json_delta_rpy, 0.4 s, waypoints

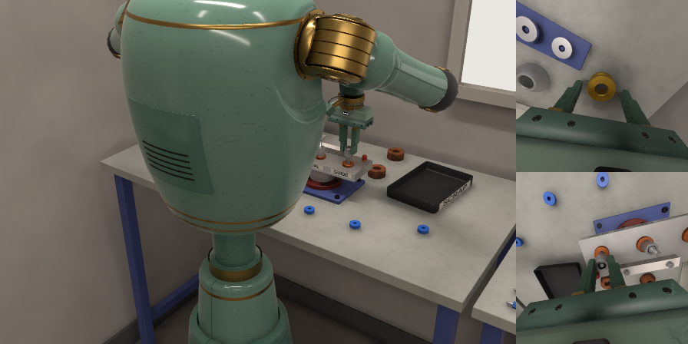R 424 -53 145, 0 0 -100, 0 100 0, 21. L 398 553 40, 0 0 -100, -26 97 0, 68. Base. Camera -816 -722 798, 70 55 -46, 61 -79 -3

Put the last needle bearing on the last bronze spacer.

{"right": {"position": {"x": 0.3, "y": -0.7, "z": -20.2}, "rotation": {"roll": 0.1, "pitch": 0.2, "yaw": 0.0}, "grip": 0.00}, "left": {"position": {"x": 1.4, "y": 0.3, "z": -24.3}, "rotation": {"roll": -0.1, "pitch": -0.3, "yaw": 0.1}}, "base": {"forward": 0.2, "left": -0.2, "turn_left": 0.0}}
